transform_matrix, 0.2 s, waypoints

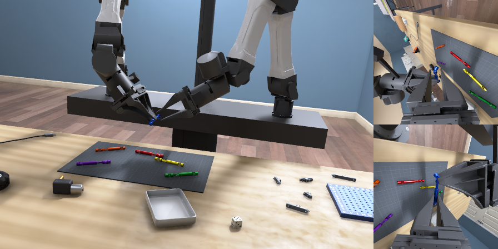R 357 -53 113, 0 67 -74, 0 74 67, 8. L 311 -39 111, 43 -77 -48, 1 53 -85, 22. Camera 1239 240 361, -94 -21 -27, -24 97 7
right matrix: -1.000 0.004 -0.001 0.357 0.002 0.744 0.669 -0.053 0.003 0.669 -0.744 0.113; gripper: 0.008
left matrix: -0.904 0.008 0.427 0.311 -0.357 0.534 -0.767 -0.039 -0.234 -0.846 -0.480 0.111; gripper: 0.022

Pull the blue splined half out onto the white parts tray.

right matrix: -1.000 0.002 -0.001 0.357 0.001 0.744 0.668 -0.053 0.002 0.668 -0.744 0.113; gripper: 0.000
left matrix: -0.905 0.007 0.426 0.312 -0.357 0.534 -0.767 -0.042 -0.233 -0.846 -0.480 0.111
